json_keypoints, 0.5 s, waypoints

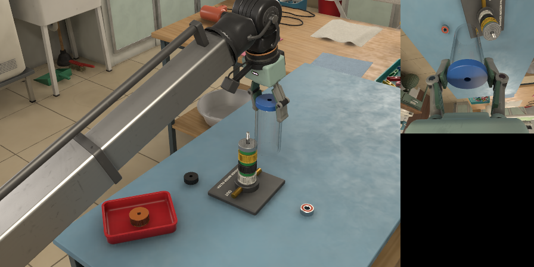R 1005 -172 263, 21 -4 -98, 18 98 0, 58. Base. Camera 219 -646 788, 64 55 -54, 63 -77 -4
{"arm": {"points": [980.0, -167.4, 380.5, 997.9, -210.3, 263.2, 1011.6, -133.9, 263.1]}, "base": [0.0, 0.0, 0.000]}

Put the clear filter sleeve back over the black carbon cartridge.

{"arm": {"points": [994.4, -106.2, 413.2, 1015.4, -143.6, 296.0, 1023.4, -75.5, 295.8]}, "base": [0.0, 0.8, 0.000]}
